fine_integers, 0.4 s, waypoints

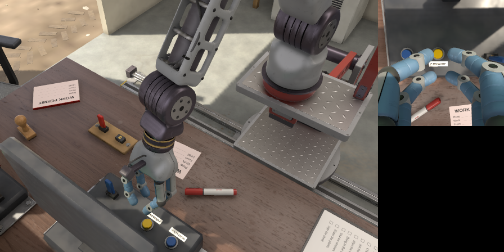R 869 -69 151, 34 -1 -94, 1 -100 2, 18, tips 18 -17 147, 18 17 147, -18 14 147, -18 -15 147. Camera 1105 219 802, -53 -39 -75, -59 81 0
86923,-6861,15078,30773,234,5384,1767,1809,-1671,14684,1842,1696,14670,-1842,1381,14661,-1842,-1469,14689

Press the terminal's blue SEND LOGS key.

88783,-633,12222,30794,216,5867,118,1808,-683,14686,1842,907,14673,-1842,595,14666,-1842,-544,14697
